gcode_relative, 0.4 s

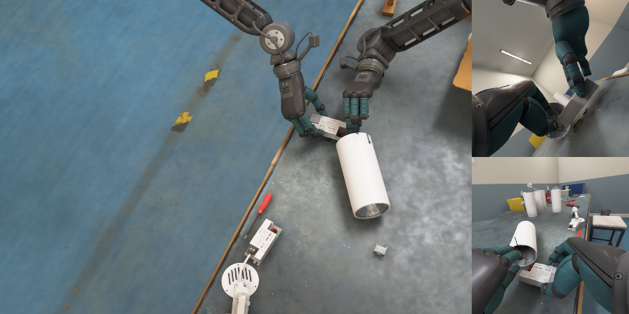R 454 238 36, -7 62 -78, 99 10 -1, 34, tips 14 22 124, 23 71 125, 6 71 125, -10 43 56. L 449 318 48, 78 29 -56, -62 17 -77, 4, tips 15 -33 124, 16 -61 125, 6 -44 75, -10 -40 66. Base. Camera 1242 498 1352, -42 -27 -87, -42 90 -8

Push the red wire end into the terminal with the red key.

T1 G91 G1 X0.0 Y0.0 Z0.0 A0.0 B0.0 C0.0 S19.0
T2 G91 G1 X11.3 Y5.2 Z-3.5 A10.1 B4.2 C-1.4 S4.5
